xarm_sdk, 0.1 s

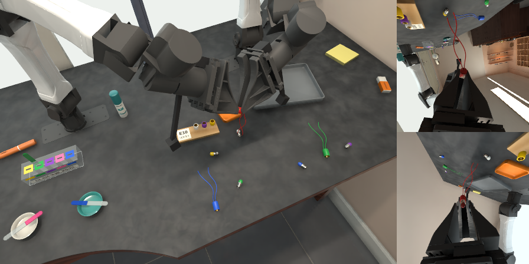R 355 62 163, 11 85 -52, -86 -18 -48, 28. L 356 96 150, 23 -94 -25, 91 12 39, 13. Camera 646 -129 574, -54 21 -82, 44 90 -6
right.set_servo_cartesian([355.0, 61.7, 162.9, -137.0, 45.0, -44.7])
right.set_gripper_position(314)
left.set_servo_cartesian([356.0, 96.2, 149.8, 122.0, 62.5, 42.7])
left.set_gripper_position(147)

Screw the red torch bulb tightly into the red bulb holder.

right.set_servo_cartesian([355.0, 60.8, 162.6, -125.3, 25.6, -24.4])
left.set_gripper_position(100)
